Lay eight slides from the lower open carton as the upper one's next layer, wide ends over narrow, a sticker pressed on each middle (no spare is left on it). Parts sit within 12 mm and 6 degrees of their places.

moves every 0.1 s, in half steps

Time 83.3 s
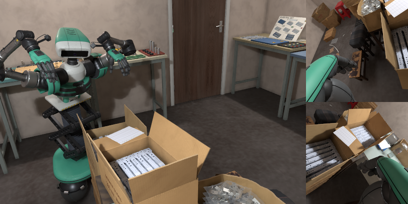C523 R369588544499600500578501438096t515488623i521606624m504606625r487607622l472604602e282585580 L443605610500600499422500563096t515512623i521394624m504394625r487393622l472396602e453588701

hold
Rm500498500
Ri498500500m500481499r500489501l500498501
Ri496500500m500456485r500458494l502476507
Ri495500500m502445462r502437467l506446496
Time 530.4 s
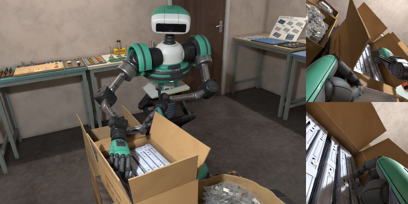C523 R466652433491586450530454416000t516557617i521581626m506543574r490541565l478540559e432623556 L482639504419520445442489581000t515456624i517447626m507455563r490457556l478458551e576635598

Rt503490504
R500506500
R500508500t503490505
R500512500
hold
Rt502491505
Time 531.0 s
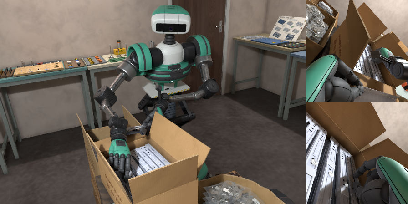C523 R466651433491586449530454417000t517556617i521581626m506543574r490541565l478540559e432623556 L482639504419520445442489581000t515456624i517447626m507455563r490457556l478458551e576635598

hold
hold
R503496499504500501500t502489505
R503478499507500503500
R502466501517500507500t501488505
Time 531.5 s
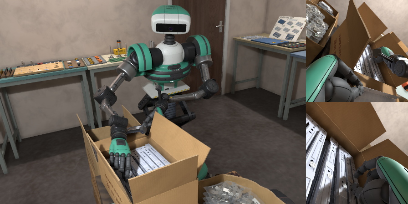C523 R466650433490587451530456415000t518550620i521581626m506543574r490541565l478540559e432622555 L482639503419521445442489581000t515456624i517447626m507455563r490457556l478458551e576635598

R501462503524500510500t500494503
R500464504527500509500t499504499i500501500
R502470505525498508500t499508497i500502499
R501482503515498506500
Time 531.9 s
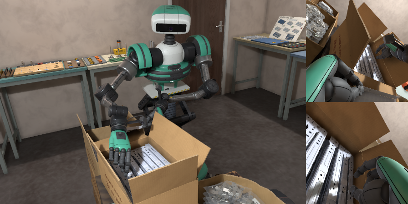C523 R466643434484593467533474409000t518548621i521582626m506543574r490541565l478540559e435616549 L482639503419520445442489581000t515456624i517447626m507455563r490457556l478458551e576635598

R501492503506500502500t500504498
R499498502t500502499
R500498500500500500500
Ri500499500
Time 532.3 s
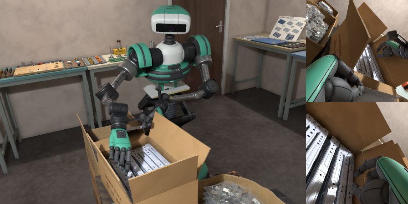C523 R466642434483594470533477409000t518552619i521583625m506543574r490541565l478540559e436615548 L482639503419521445442489581000t515456624i517447626m507455563r490457556l478458551e576635598

hold
R500496506t498482505i494498500m500500501r500499501l501499501
R495482535504498495500t497479505i494493500
R488466566509498489500i495488500
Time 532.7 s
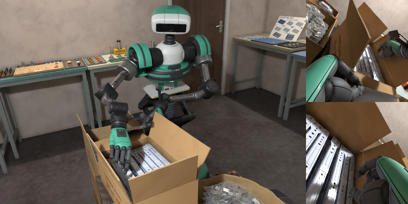C523 R466641437485594471533477409007t516540623i516581625m506543574r490540566l479539559e433615550 L483639503419521445442489581000t515456624i517447626m507455563r490457556l478458551e576635598

R485454595514496482500i499488500
R489452608517494479500i500488500e408442562
R497460598516494481500t500501500i500498500
R504472581516494483500t501506499i501496499m500500498r500501499l500500498
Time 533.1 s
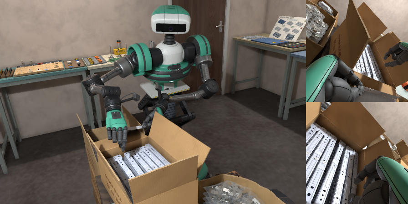C523 R464632457498598479534481408008t515532624i515567626m507543575r490540566l479539560e416604562 L482639504419520445442489581000t515456624i517447626m507455563r490457556l478458551e576635598

R508478570515494484500t500499500i500496500m499500500r500500501l500501500
R516478573517492485500t500501499i500496499r500500501e464348546
R519480581517492483500t500496500i499501500m500500501r500500501l500500501e481344548
R514480588519494480500i499500500e491378555
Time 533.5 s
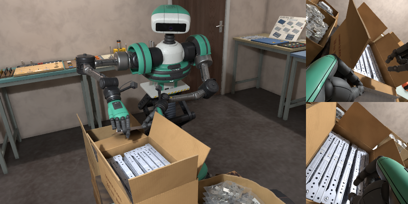C523 R468629474509599490537488408005t515533624i516564625m506543574r490540566l479540559e408577571 L482638503419520445442489581000t515456624i517447626m507455563r490457556l478458551e575635598

R515484597522492477500t500502500i500496500m500500499r500500499
R516484599522490477500t501508498i501491498m500500497r500500497l500500497 Lt504476489
R516498588521490480500t501510497i502490497l501500497
R512510567517492485500t500496501i500501501m500500501r500500501l500500501
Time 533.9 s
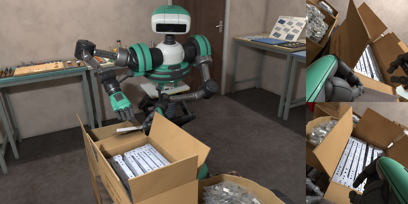C523 R472627494524597505541495409000t516539622i516557623m506543572r490540564l479539557e407564584 L482639503419520445442489581000t515456624i517448626m507455563r490457556l478458551e576635598

R507510535510496491500i499505502l500500502
R502502512l500500502
R501500503
hold
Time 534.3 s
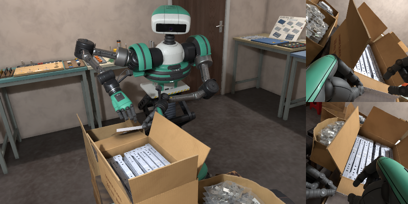C523 R473628499528596510542497409006t515531624i516562625m506543574r490540566l479539559e406564586 L482639503419521445442489581000t515456624i517448626m507455563r490457556l478458551e576635598

hold
R507524505504500501500
R511546509506500502500
R513552510
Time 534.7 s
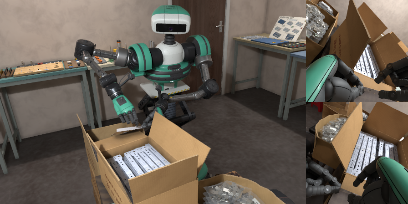C523 R474633500527596512542500409007t515531624i515562625m506543574r490540566l479539559e406565584 L482639503419521445442489581000t515456624i517448626m507455563r490457556l478458551e576635598

R510540506
R507522503
R502506501500500500500
hold
hold
